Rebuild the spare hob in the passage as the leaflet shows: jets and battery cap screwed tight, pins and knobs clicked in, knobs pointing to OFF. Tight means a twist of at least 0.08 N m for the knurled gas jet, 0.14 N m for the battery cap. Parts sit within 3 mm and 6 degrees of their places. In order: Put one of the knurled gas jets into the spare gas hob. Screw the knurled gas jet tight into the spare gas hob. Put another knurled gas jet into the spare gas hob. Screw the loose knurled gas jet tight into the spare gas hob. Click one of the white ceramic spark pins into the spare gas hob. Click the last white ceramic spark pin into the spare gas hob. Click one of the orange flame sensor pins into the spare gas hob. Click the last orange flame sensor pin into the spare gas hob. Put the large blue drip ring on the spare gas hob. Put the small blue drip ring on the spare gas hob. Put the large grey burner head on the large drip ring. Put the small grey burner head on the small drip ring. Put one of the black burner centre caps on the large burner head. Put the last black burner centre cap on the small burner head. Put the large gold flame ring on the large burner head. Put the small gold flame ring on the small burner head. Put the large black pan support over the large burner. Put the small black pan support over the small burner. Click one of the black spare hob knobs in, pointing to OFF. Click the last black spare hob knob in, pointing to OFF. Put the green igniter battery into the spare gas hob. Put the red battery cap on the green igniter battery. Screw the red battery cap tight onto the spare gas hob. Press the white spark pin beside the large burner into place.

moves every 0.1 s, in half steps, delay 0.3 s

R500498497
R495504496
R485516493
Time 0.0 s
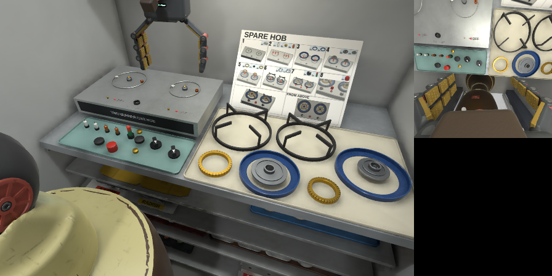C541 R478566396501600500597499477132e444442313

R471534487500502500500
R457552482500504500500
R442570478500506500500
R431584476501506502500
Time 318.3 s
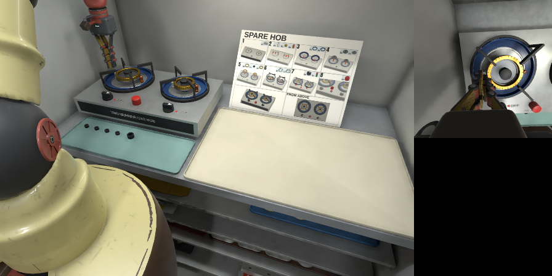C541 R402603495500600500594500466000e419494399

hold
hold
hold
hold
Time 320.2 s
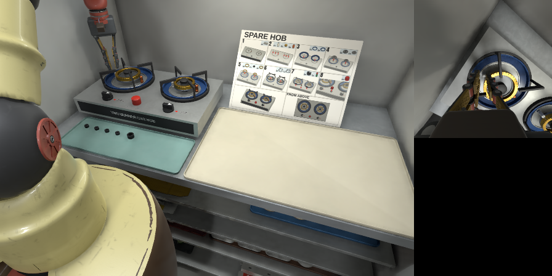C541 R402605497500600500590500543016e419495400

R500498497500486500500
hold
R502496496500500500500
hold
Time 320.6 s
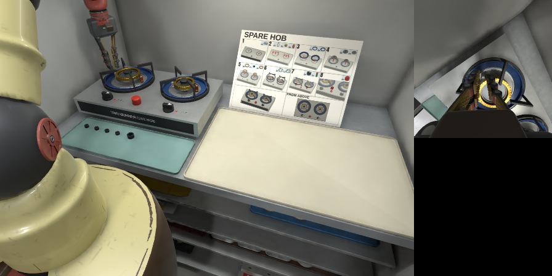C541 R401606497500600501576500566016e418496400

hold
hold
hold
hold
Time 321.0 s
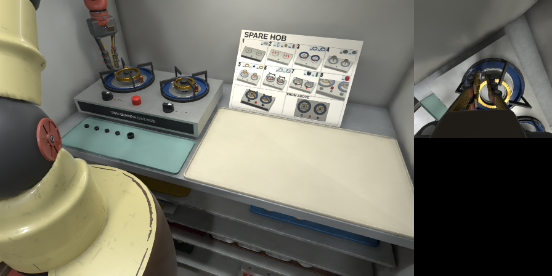C541 R402606497500600500575500566016e418496400

hold
R500498497
R500502497501498502500
R500506497
R502506496500498500500
R500506497
R500506497
R502508496
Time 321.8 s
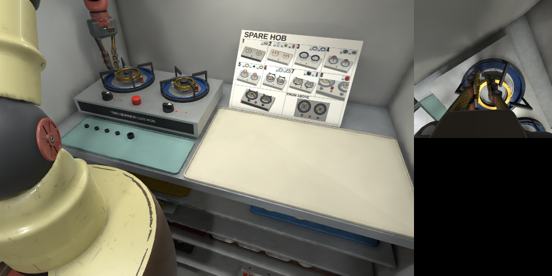C541 R401607497500600501574500567016e418496400

R502508496
R502506496
R500506497
R500506497
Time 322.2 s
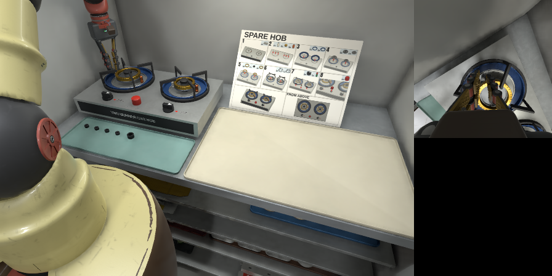C541 R401609497500600500574500567016e418497401

R502506496
R503502498
hold
hold
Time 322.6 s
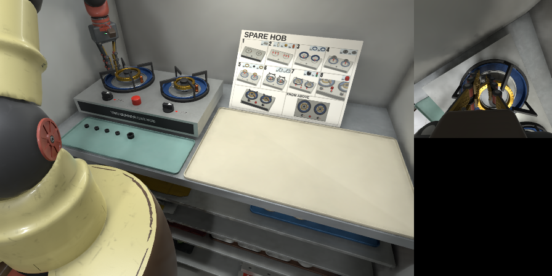C541 R401612497500600500574500567016e418499402

R500496497
hold
R500496497500500500492
hold
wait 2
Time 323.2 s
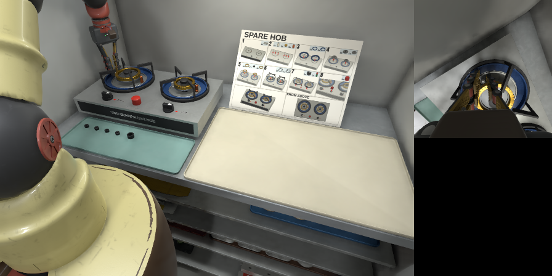C541 R401612497500600500574500567016e418499402

hold
hold
hold
R502496496500500500496
hold
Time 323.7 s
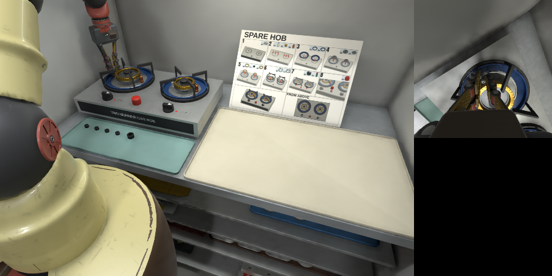C541 R401612497500600500574500567011e418499402

hold
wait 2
R504496495
hold
hold
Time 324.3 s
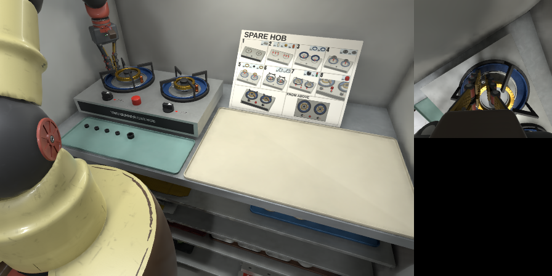C541 R401612497500600500574500567011e418499402

R504494495
hold
R504492495
hold
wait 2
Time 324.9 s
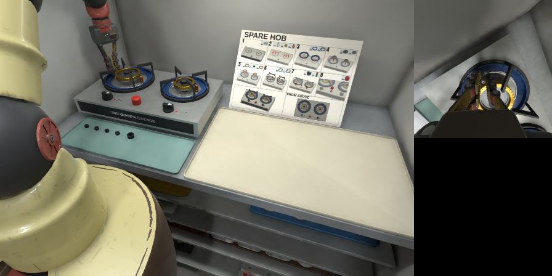C541 R401612497500600500574500567011e418499401

hold
R502492496
hold
R500492497
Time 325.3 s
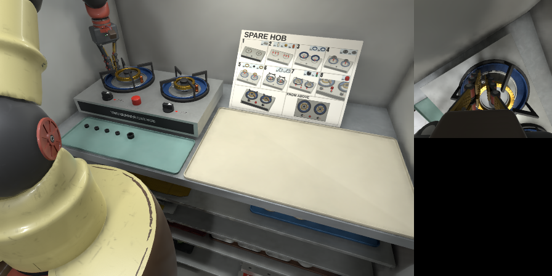C541 R401612497500600500574500567011e418498401

hold
hold
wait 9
R500494497
R502496496
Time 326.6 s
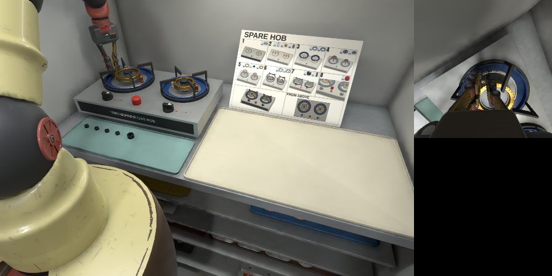C541 R401612497500600500574500567011e418499402

R502498496
R502500496
R502502496
R502504496
R502506496
R502508496
hold
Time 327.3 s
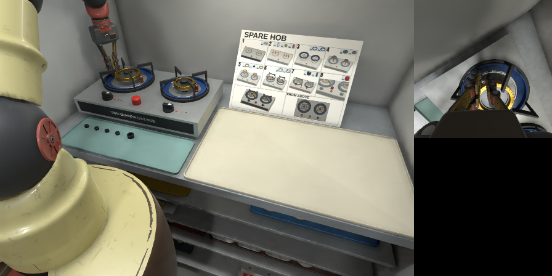C541 R401612497500600500574500567011e418499402

hold
R502502496501500502510
R502498496501500502505
hold
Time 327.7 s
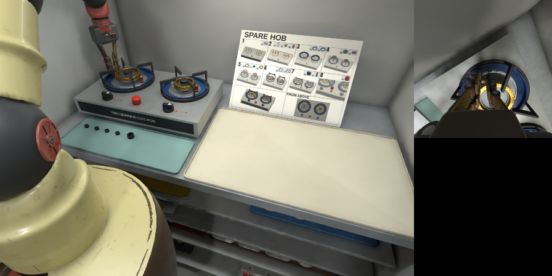C541 R401612497500600500574500567011e418500402

hold
hold
hold
hold
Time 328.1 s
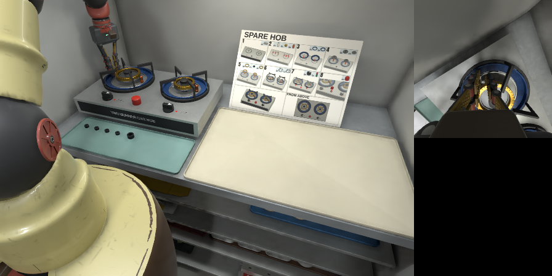C541 R401612497500600500574500567017e418499402

hold
R500488497
R500482497
R500476497
R502478496
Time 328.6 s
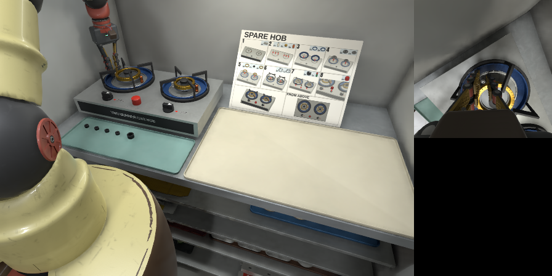C541 R401612497500600500574500567016e418499402

R503478498
R503480498
R500480497
R500482497
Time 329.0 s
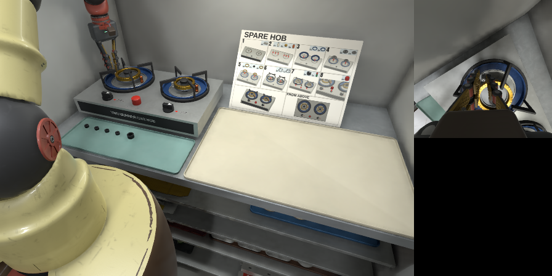C541 R401609497500600500574500567016e418497401

R500486497
hold
hold
hold
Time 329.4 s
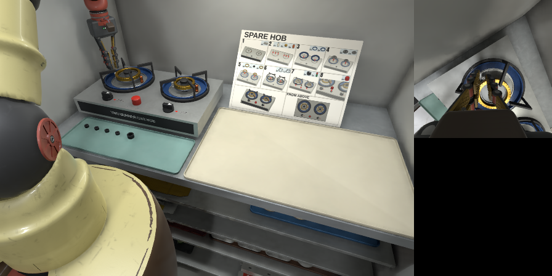C541 R401605497500600500574500567016e419496400

R502496496
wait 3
R500482497
R502466496
R505444494
R514436482500504500540
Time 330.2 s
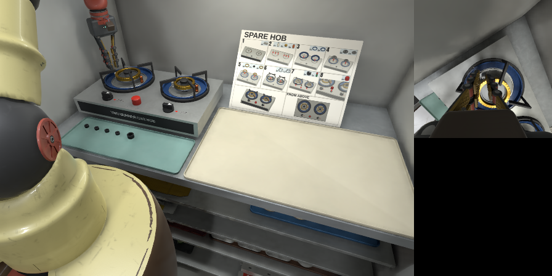C541 R401605497500600500574500567016e419495400

R533446456500512500540
R551468431500518500540
R563484414497522500540
R567490409497524500540
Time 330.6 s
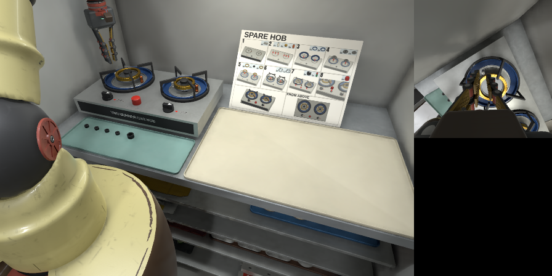C541 R402596496500600501575500566016e419490397

R567494409499524498540
R567494409499524498540
R567494409497526500540
R567494409497526500540
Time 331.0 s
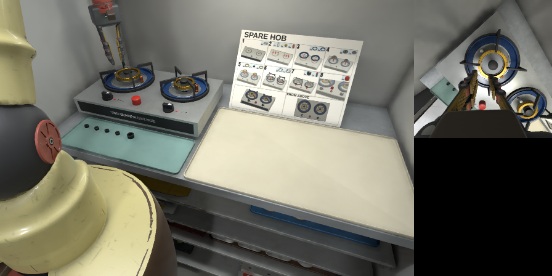C541 R414592479500600501584500554032e426475385

R568492410497524500500
R568492410497524500500
R567494409499524498500
R567494409499524498500
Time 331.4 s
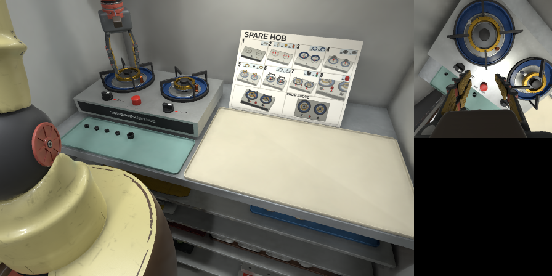C541 R428592461500600501593500538067e432465372

R567492409499524498500
R568492410497524500500
R567494412497524500500
R567496412497526500500
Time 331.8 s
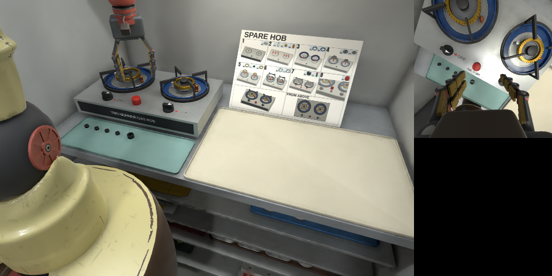C541 R442591442500600501598500521089e438457358

R568494410499526498500
R567492409499524498500
R567494409499524498500
R568494410497524500500
